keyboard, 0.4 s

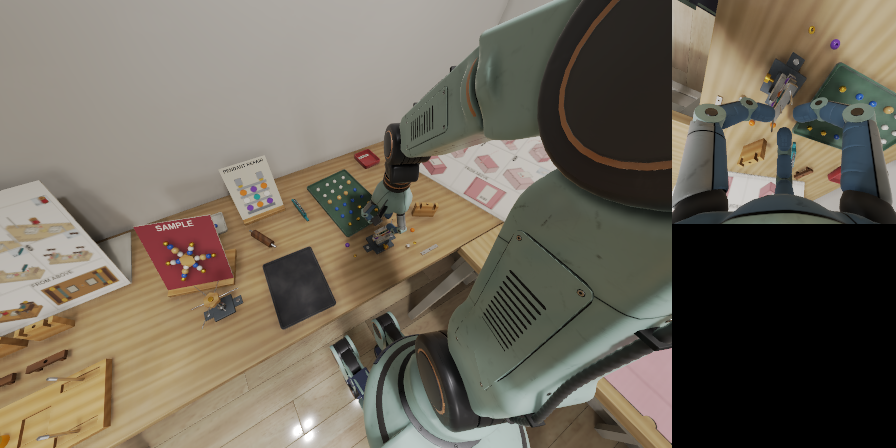R 134 504 356, 1 100 0, -48 1 88, 24, tips 0 -20 133, 17 10 132, -17 10 132. Base. Head -28 55. Camera 605, 0 82 57, 100 0 0

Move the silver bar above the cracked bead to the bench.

> d1 f21 s1 x6 thumb 0 6 0 index -4 -2 0 middle 4 -3 0
